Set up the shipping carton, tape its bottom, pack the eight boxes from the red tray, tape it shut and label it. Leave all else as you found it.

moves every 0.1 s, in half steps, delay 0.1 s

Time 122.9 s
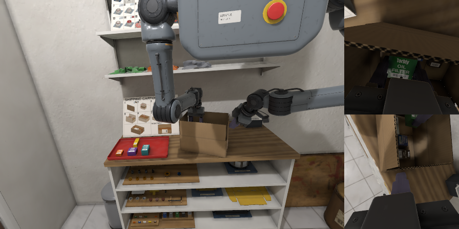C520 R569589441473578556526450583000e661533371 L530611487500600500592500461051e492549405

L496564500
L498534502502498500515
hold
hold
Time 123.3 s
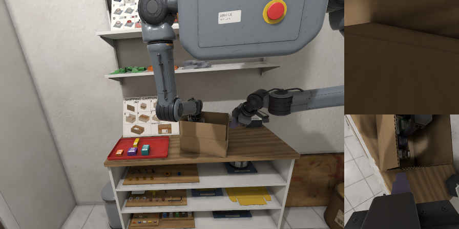C520 R569589441473578556526450583000e661533371 L530627486500600500592500461051e494549407

hold
hold
hold
hold
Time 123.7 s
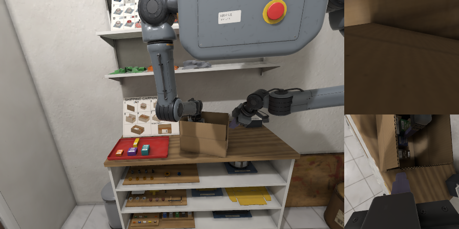C520 R569589441473578556526450583000e661533371 L530627487500600500592500461066e493549407

hold
L500448500
L500394500
L496376502508500502500
L492376504518500503500
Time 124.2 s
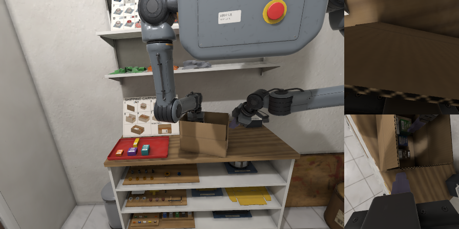C520 R569589441473578556526450583000e661533371 L530612487500600501592501461066e492549405

L484376507530500507500
L478378509541500510500
L466396508544494508500
L452418506544488502500
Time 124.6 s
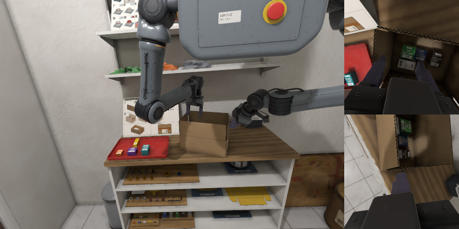C520 R569589441473578556526450583000e661533371 L526586488495596527592515464066e473547406

L436454503538480494500
L424484504533474488500
L414506502531470484500
L406518503529468485500
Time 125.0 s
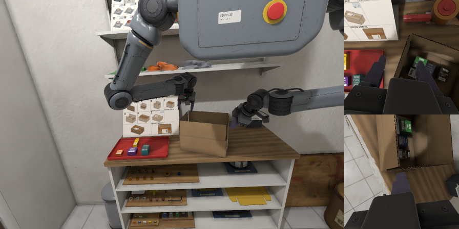C520 R569589441473578556526450583000e661533371 L512577489493585552597517485066e442533414

L398526499523470483500
L386530493515472485500e433418479
L387538477505478488500e440422463
L385540477496486490500e443408475
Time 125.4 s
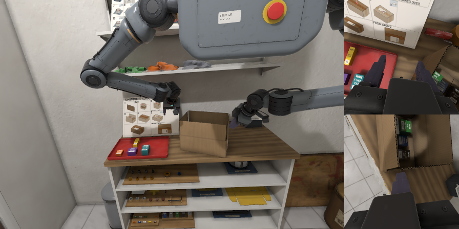C520 R569589441473578556526450583000e661533371 L488583488489578562599506509066e421510419

L385544473486494491500e452398492
L386546465476502493500e463394512
L388546459470506495497
L388546459466506498500
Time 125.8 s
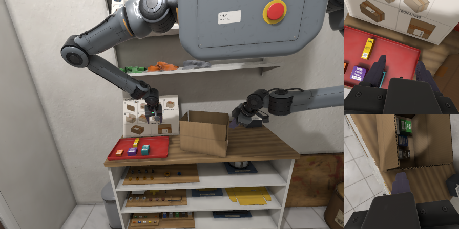C520 R569589441473578556526450583000e661533371 L463593482492585551599502511066e410489417

L390546459466506498500
L390544459466506496500
L390544457466508496500
L390544459466508498500
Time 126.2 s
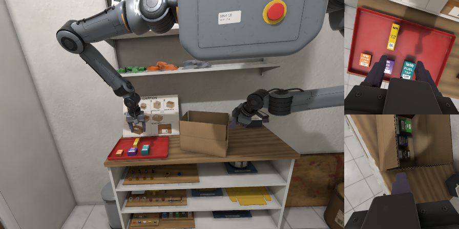C520 R569589441473578556526450583000e661533371 L438603474497596528600502506063e408475421

L392544459468508498500
L392542459468508498500
L408534464472506497500
L453518482
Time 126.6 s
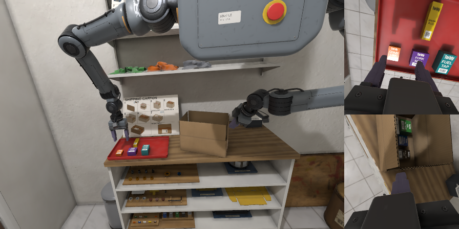C520 R569589441473578556526450583000e661533371 L412613464500600502600500499063e409482420

L488506495496502500500
hold
hold
L502542500
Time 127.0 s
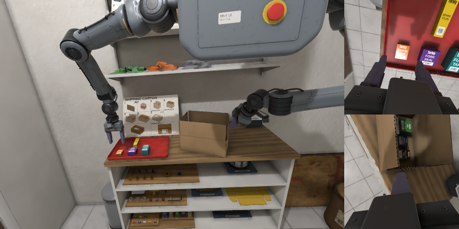C520 R569589441473578556526450583000e661533371 L410614463500600500600500498063e409483420

L502582500
L506588498
L502568500
L498538502
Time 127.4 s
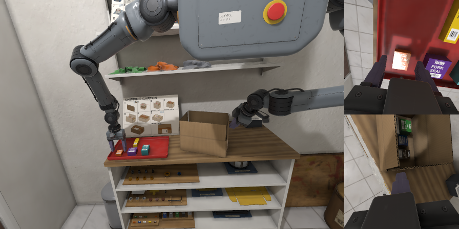C520 R569589441473578556526450583000e661533371 L411629463500600500600500498063e414498419

hold
hold
L500500500500500500460
L502500500500500500460
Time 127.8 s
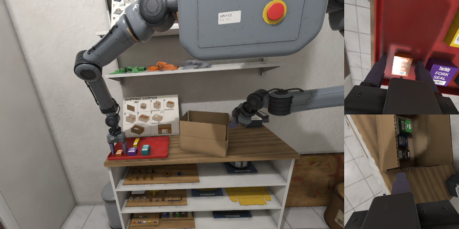C520 R569589441473578556526450583000e661533371 L410632463500600500600500498063e416502419

L502500500500500500460
hold
L500500498500500500460
L500500500500500500460
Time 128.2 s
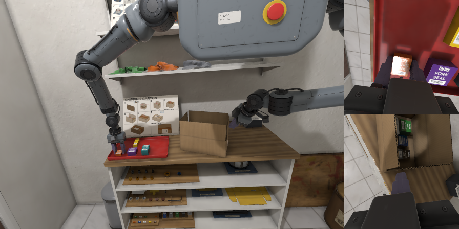C520 R569589441473578556526450583000e661533371 L411632463500600500600500498036e416502419

hold
L500500500
L500492500
L498454500
L498418500
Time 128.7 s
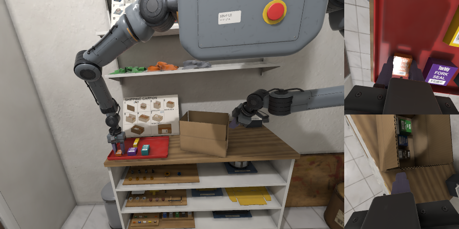C520 R569589441473578556526450583000e661533371 L411632463500600500600500498035e416502419

L496436502
hold
L506502498
hold
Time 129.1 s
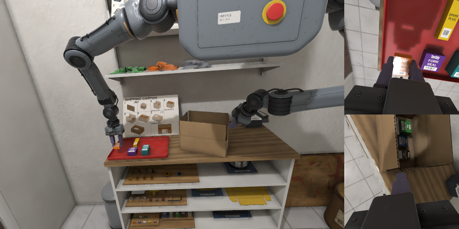C520 R569589441473578556526450583000e661533371 L410620463500600500600500498035e411490419

L506494504502500500500
L545476520514496501500
L590454536526494503500
L612444541532492502500
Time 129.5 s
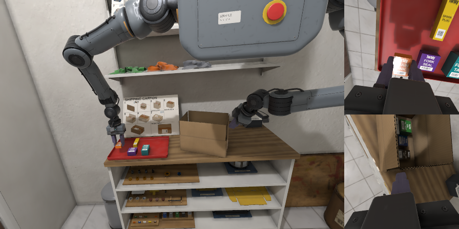C520 R569589441473578556526450583000e661533371 L415618465500600505600500499035e410487419

L614442543534492502500
L612442541534492502500
L612442541534492502500
L610442541532492502500
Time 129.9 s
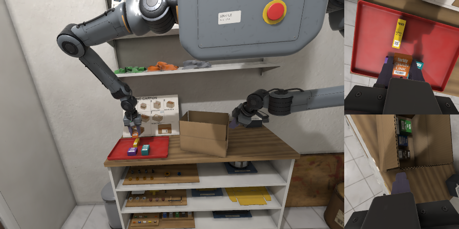C520 R569589441473578556526450583000e661533371 L443604475496595532600502506035e408479419

L612440541532492502500
L612440543534494504500e513562485
L612442541532494504500
L608446533524498505500
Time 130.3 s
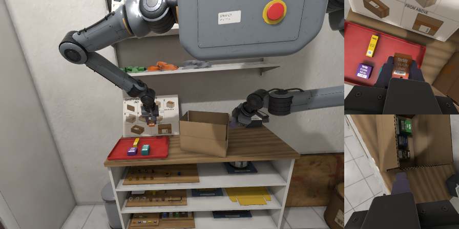C520 R569589441473578556526450583000e661533371 L464592483492585552599502512035e410487417

L599452525516504507500
L603456523506512510500
L613460519497520512500
L611464513487526515500
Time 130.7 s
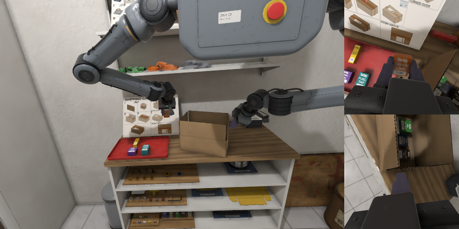C520 R569589441473578556526450583000e661533371 L488581488490578562599506510035e419507417

L596472505481528515500
L582480496479528515500
L584490494475528513500
L592502496469530514500e637594485
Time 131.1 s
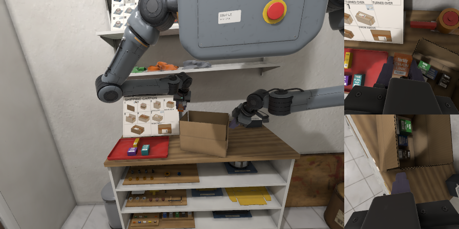C520 R569589441473578556526450583000e661533371 L510574489492584553598517488035e436528415

L595528485462526510500
L587558480462518504500
L575586476462510496500
L567606471460504492500
